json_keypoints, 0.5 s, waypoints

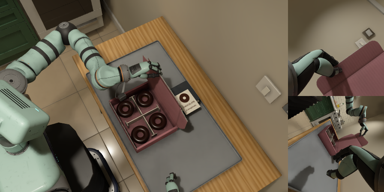R 421 -323 126, 44 14 -89, 15 96 23, 36, tips 12 15 104, 17 63 106, 3 64 105. L 551 37 303, 70 -27 -66, -69 0 -73, 0, tips 14 -35 104, 17 -47 106, 3 -44 105. Base. Camera 247 -360 1192, 22 35 -91, 87 -50 1
{"right": {"points": [368.7, -340.1, 233.0, 416.9, -349.9, 120.1, 425.5, -296.6, 132.7], "thumb": [12.2, 15.3, 104.5], "index": [17.5, 63.2, 105.5], "middle": [3.4, 63.7, 105.2]}, "left": {"points": [467.4, 68.7, 382.8, 544.4, 36.7, 295.9, 558.2, 36.7, 310.4], "thumb": [13.8, -34.6, 103.7], "index": [17.3, -46.7, 106.2], "middle": [3.3, -44.4, 105.4]}, "base": [0.0, 0.0, 0.000]}

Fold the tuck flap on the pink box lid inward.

{"right": {"points": [369.7, -340.3, 232.5, 417.7, -350.1, 119.5, 426.4, -296.5, 132.2], "thumb": [12.4, 14.9, 104.5], "index": [17.4, 63.0, 105.5], "middle": [3.4, 63.2, 105.1]}, "left": {"points": [439.3, 68.1, 321.5, 542.3, 36.1, 267.9, 550.1, 36.0, 286.7], "thumb": [14.1, -49.1, 98.2], "index": [16.8, -33.0, 100.6], "middle": [3.9, -39.7, 102.6]}, "base": [-0.1, -0.1, 0.000]}
